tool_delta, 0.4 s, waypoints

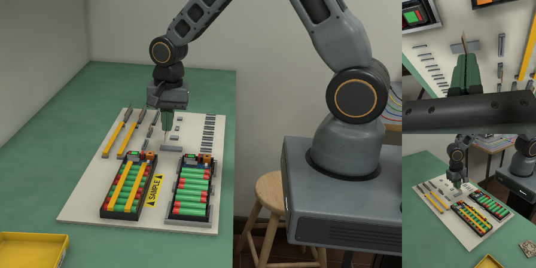R -62 473 985, 0 100 -2, -100 0 8, 0. Base. Camera 559, 2 45 89, 100 -5 0

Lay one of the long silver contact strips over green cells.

R612463503500503500499 B500500500
